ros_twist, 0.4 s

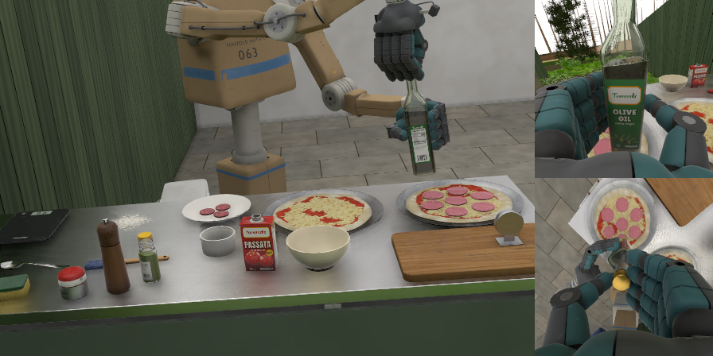R 701 -2 371, 11 7 -99, 2 -100 -7, 21, tips 0 -31 180, 43 15 183, 14 15 183, -14 15 183, -43 15 183. L 714 25 194, 63 -78 0, -77 -62 -13, 55, tips 0 45 180, 43 -36 184, 14 -36 184, -14 -36 184, -43 -36 184. Camera 1755 -1454 741, -71 62 -34, 68 73 -10

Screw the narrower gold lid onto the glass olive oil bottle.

right_twist: {linear: {x: 0.002, y: -0.001, z: 0.003}, angular: {x: -0.02, y: -0.01, z: 0.03}}
right_gripper: {position: 0.006}
right_thumb: {thumb_x: 0.000, thumb_y: 0.000, thumb_z: 0.000}
right_index: {index_x: 0.000, index_y: 0.000, index_z: 0.000}
right_middle: {middle_x: 0.000, middle_y: 0.000, middle_z: 0.000}
right_ring: {ring_x: 0.000, ring_y: 0.000, ring_z: 0.000}
right_little: {little_x: 0.000, little_y: 0.000, little_z: 0.000}
left_twist: {linear: {x: -0.001, y: 0.001, z: 0.000}, angular: {x: -0.01, y: 0.01, z: -0.03}}
left_gripper: {position: 0.041}
left_thumb: {thumb_x: 0.000, thumb_y: 0.000, thumb_z: 0.000}
left_index: {index_x: 0.000, index_y: 0.000, index_z: 0.000}
left_middle: {middle_x: 0.000, middle_y: 0.000, middle_z: 0.000}
left_ring: {ring_x: 0.000, ring_y: 0.000, ring_z: 0.000}
left_little: {little_x: 0.000, little_y: 0.000, little_z: 0.000}
